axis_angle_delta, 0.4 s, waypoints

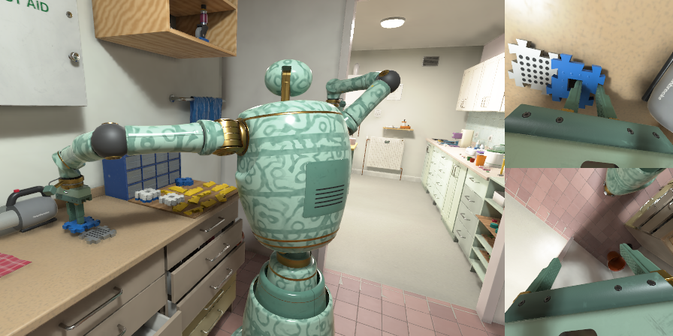R 326 -467 328, 0 0 -100, 0 100 0, 110. L 355 669 36, 0 0 -100, 79 61 0, 27. Base. Camera -662 593 445, 83 -50 -24, -51 -86 4

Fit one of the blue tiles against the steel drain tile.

left position: 0.1 0.3 -0.6; rotation: -0.09 0.15 -0.98 3.4; gripper: 1.3
base: 0.0 0.0 0.0
